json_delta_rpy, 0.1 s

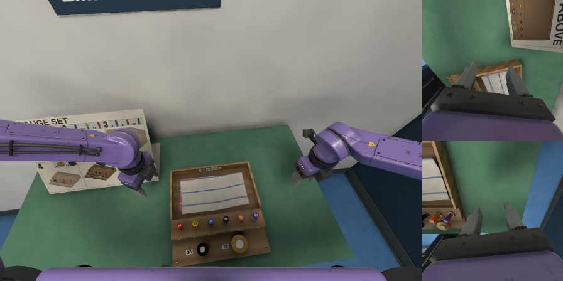R 380 -300 147, 0 0 -100, 30 -95 0, 50. L 364 208 144, 0 -3 -100, 95 -31 1, 64. Base. Head 0 54. Camera 123 0 711, 59 0 -81, 0 -100 0

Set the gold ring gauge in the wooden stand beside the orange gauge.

{"left": {"position": {"x": 2.2, "y": 3.6, "z": 0.7}, "rotation": {"roll": -0.1, "pitch": -0.1, "yaw": 0.9}}}
